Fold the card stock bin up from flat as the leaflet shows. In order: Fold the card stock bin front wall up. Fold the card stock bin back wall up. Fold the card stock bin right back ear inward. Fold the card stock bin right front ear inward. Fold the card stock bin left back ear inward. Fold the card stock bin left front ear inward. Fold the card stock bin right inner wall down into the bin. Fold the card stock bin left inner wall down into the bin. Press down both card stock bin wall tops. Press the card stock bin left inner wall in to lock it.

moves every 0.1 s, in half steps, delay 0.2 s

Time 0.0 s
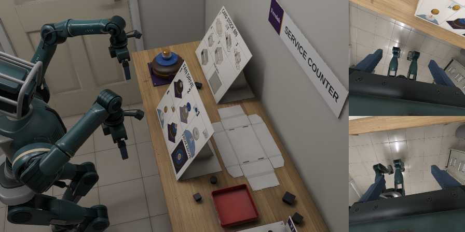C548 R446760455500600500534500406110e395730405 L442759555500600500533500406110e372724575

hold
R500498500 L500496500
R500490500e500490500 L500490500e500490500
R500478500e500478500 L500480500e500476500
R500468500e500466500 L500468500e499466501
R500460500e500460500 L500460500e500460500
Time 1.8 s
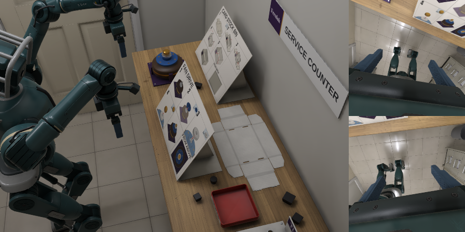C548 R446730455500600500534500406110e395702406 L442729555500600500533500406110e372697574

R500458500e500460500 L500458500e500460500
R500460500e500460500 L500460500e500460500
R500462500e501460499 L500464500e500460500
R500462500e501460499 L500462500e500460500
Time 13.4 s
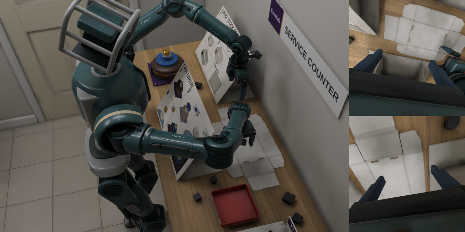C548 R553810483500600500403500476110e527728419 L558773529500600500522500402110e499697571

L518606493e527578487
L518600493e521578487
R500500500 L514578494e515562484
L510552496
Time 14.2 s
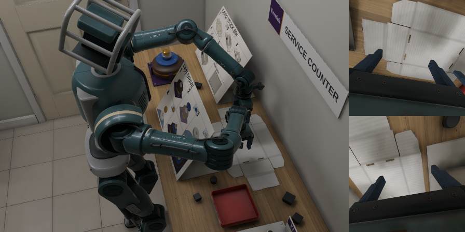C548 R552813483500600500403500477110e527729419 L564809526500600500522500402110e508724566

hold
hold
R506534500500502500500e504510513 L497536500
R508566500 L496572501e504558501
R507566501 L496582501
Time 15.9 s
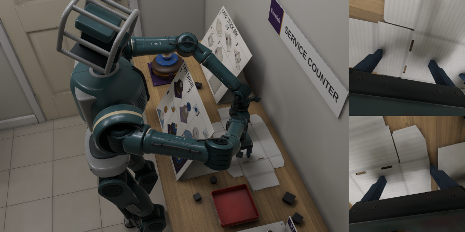C548 R554827483500600500402500479104e529736423 L563827527501600501522500402110e509738564

R511504500490502544500
R514504500490502544500
R516506501489502540500
R511512500493502527491
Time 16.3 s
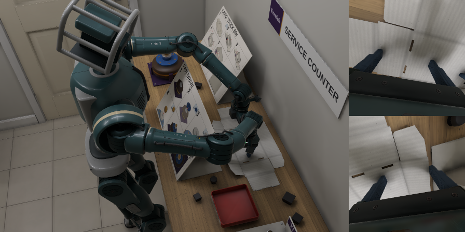C548 R555824484473596494406472479100e530739430 L563827527501600501522500403110e509738564

hold
hold
R504524499497502503491
hold
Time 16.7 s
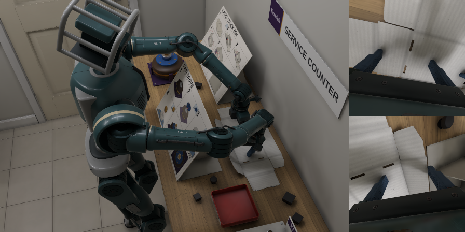C548 R556822484460591492411459479095e531743439 L563827527501600501522500403110e509738564

R504524499
hold
R504524499499502501491
hold
R504524499500502500518
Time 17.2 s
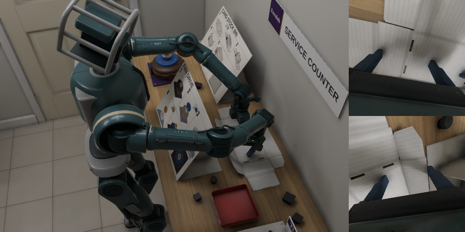C548 R556822484459591491412458480094e531743440 L563827527501600501522500403110e509738564

R500514497500502497500
R496500496501502493500
R496504496503502483500
R497510497506502472500
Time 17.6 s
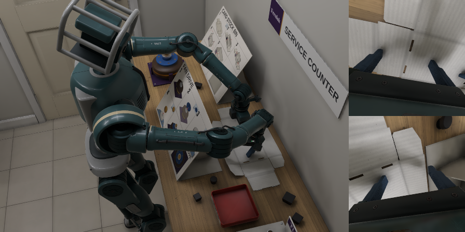C548 R555821484460591491411459480103e531742438 L563827527501600501523500403110e509738564

R496516499508500466500 L499522501
R499520499508500466500
R500522500508500466500
R501520501510500465500
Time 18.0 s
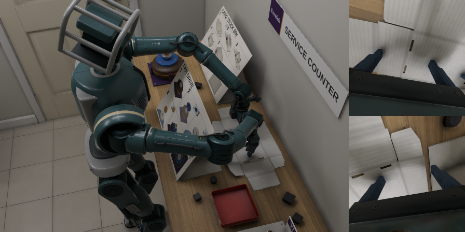C548 R554823483478597495405478480110e530738429 L563827527500600500523500403110e509738564

R508514503507500476500
R518506504
R521494504
R516482504500500500500
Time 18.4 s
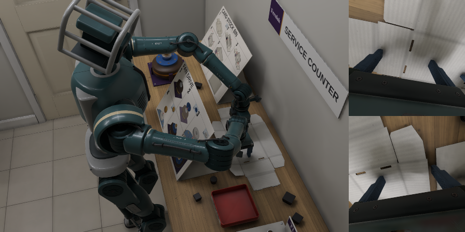C548 R554827483502600500402502479110e529736422 L563827527500600500523500403110e509738564

R521472504
R525470506
R530470507
R534472508500500500491
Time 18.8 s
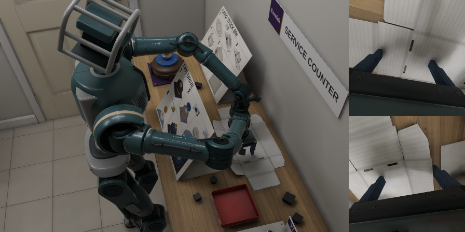C548 R557823484503600501402503479110e529734423 L563827527500600500523500403110e509738564

R535474510
R534476508
R534484508500500500491
R537492508
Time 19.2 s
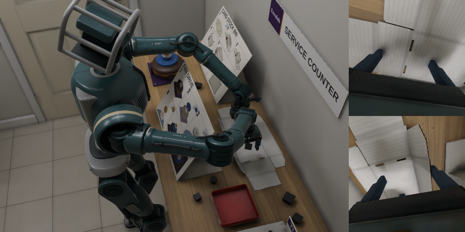C548 R563817485503600500402503479102e529732424 L564827527501600501523500403110e509738564

R537502508500500500491e506502523
R537508508e506508528
R538516507500500500494e504516527
R538524507e504520530
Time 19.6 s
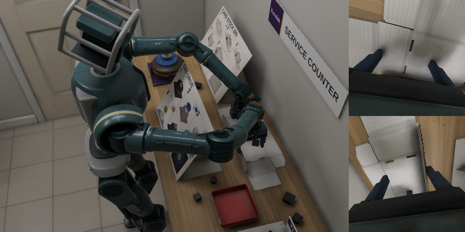C548 R569815486503600500402503479086e530732428 L564827527501600500523500403110e509738564

R528520506
hold
R497496497
R482482493
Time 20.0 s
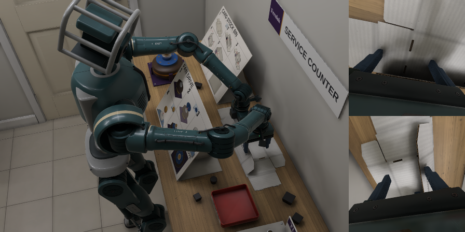C548 R576818488502600500402502479081e531735434 L564827527501600500524500403110e509738564

R469474492
R462474490
R467474493
R477474494500500500510
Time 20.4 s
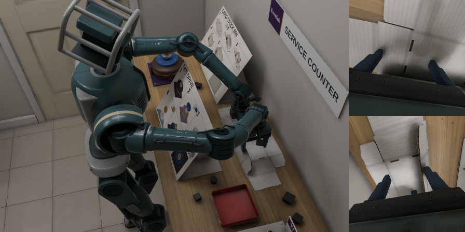C548 R571815487503600500402503479080e530732430 L564827527501600500524500403110e509738564

R504488501 L497512500
R535508510500500503526 L496498501
R544538513 L482492496
R534562508 L462490490
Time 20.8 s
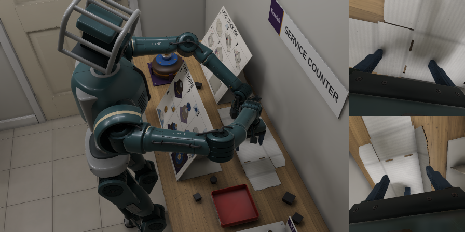C548 R567810486504600501402504479090e529728426 L564827527501600500523500403110e509738564

R513570501 L449494489
R496562499 L446500489e496482527
R482540496 L456502490e494492523
R475516494 L465502490
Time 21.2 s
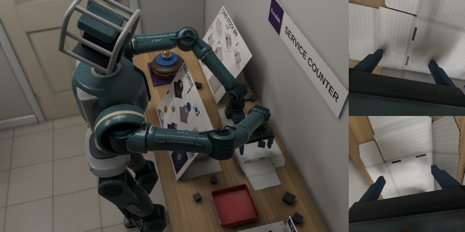C548 R574821488502600501402502479110e531737433 L557826525500600500522500402110e508733568

R475504494 L473500493
R479502493 L479500496
R492498497 L499500501
R507494501 L520500506
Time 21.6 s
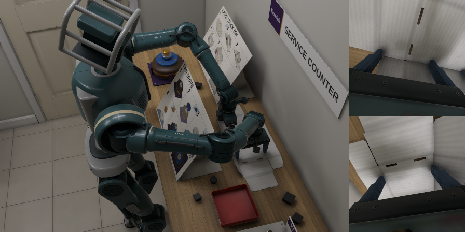C548 R570826487502600501402503479110e530738431 L548826523500600500522500402110e508730572

R521486504 L544500510
R530480507 L561504512
R545466511499500501500 L551510511
R561454515499500504500 L527516507
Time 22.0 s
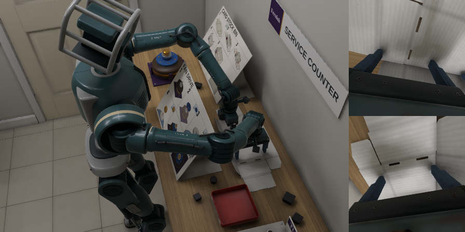C548 R570824486502600500402502479110e530737431 L552826524500600500522500402110e508732571

R559456514 L511518503
R544470510 L504520501
R525486506 L501522501
R511496503
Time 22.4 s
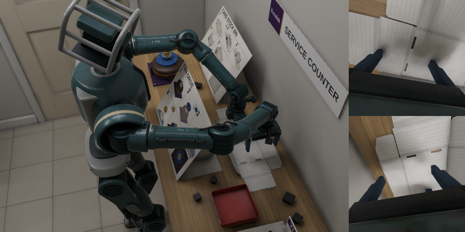C548 R582815489500600500402500479110e531737439 L559827526500600500522500403110e508737567

hold
hold
hold
hold
